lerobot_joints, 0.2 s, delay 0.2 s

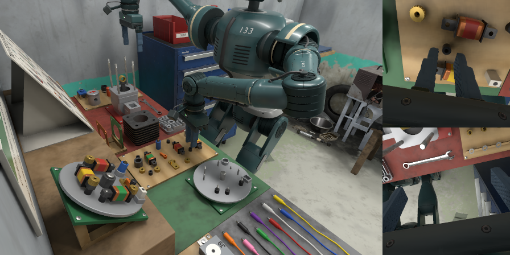R joints -14 120 28 117 -59 86 -142, 356 -322 260, 0 0 -100, 0 -100 0, 110. L joints 89 36 -103 117 -97 78 -106, 375 110 41, 0 0 -100, -13 -99 0, 22. Torso joints 354. Base. Camera 805 614 525, -54 -64 -54, -78 62 5
{"right_j1.pos": -14.4, "right_j2.pos": 120.4, "right_j3.pos": 28.4, "right_j4.pos": 117.2, "right_j5.pos": -58.8, "right_j6.pos": 86.2, "right_j7.pos": -142.3, "right_grip.pos": 100, "left_j1.pos": 89.2, "left_j2.pos": 36.4, "left_j3.pos": -103.2, "left_j4.pos": 117.0, "left_j5.pos": -97.1, "left_j6.pos": 78.1, "left_j7.pos": -106.1, "left_grip.pos": 20, "t1.pos": 354.5, "forward.pos": 0.0, "left.pos": 0.0, "turn_left.pos": 0.0}

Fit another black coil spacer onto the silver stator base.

{"right_j1.pos": -14.5, "right_j2.pos": 120.4, "right_j3.pos": 28.4, "right_j4.pos": 117.3, "right_j5.pos": -58.8, "right_j6.pos": 86.2, "right_j7.pos": -142.3, "right_grip.pos": 100, "left_j1.pos": 88.1, "left_j2.pos": 35.9, "left_j3.pos": -103.8, "left_j4.pos": 116.3, "left_j5.pos": -98.3, "left_j6.pos": 77.3, "left_j7.pos": -106.6, "left_grip.pos": 20, "t1.pos": 354.5, "forward.pos": -0.2, "left.pos": 0.2, "turn_left.pos": 0.0}
